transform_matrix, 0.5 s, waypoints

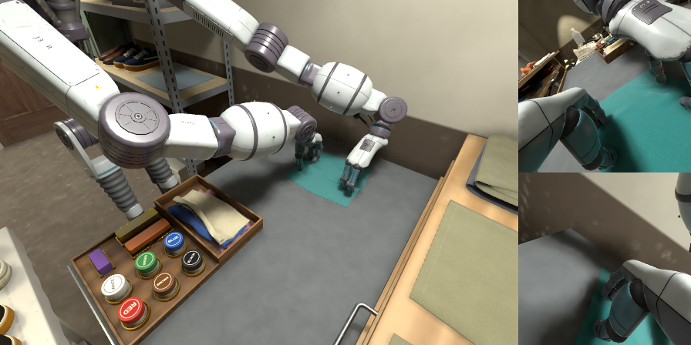R 569 332 20, 0 1 -100, 19 98 1, 52, tips 21 20 153, 30 92 155, 6 94 154. L 751 306 20, 1 -1 -100, 18 98 -1, 54, tips 21 -19 153, 30 -94 155, 6 -93 155. Base. Camera 804 -413 606, -39 66 -64, 87 50 -2
right matrix: -0.981 0.194 -0.002 0.569 0.194 0.981 0.010 0.332 0.004 0.009 -1.000 0.020; gripper: 0.052; thumb: 0.021 0.020 0.153; index: 0.030 0.092 0.155; middle: 0.006 0.094 0.154
left matrix: -0.983 0.183 0.012 0.751 0.183 0.983 -0.009 0.306 -0.013 -0.007 -1.000 0.020; gripper: 0.054; thumb: 0.021 -0.019 0.153; index: 0.030 -0.094 0.155; middle: 0.006 -0.093 0.155
base: 0.000 0.000 0.000

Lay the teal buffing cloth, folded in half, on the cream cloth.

right matrix: -0.981 0.195 -0.003 0.567 0.195 0.981 0.003 0.322 0.003 0.002 -1.000 0.016; gripper: 0.032; thumb: 0.021 0.040 0.154; index: 0.030 0.085 0.154; middle: 0.006 0.100 0.154
left matrix: -0.983 0.182 0.010 0.748 0.182 0.983 -0.015 0.296 -0.013 -0.013 -1.000 0.016; gripper: 0.021; thumb: 0.022 -0.038 0.154; index: 0.030 -0.077 0.155; middle: 0.006 -0.078 0.155
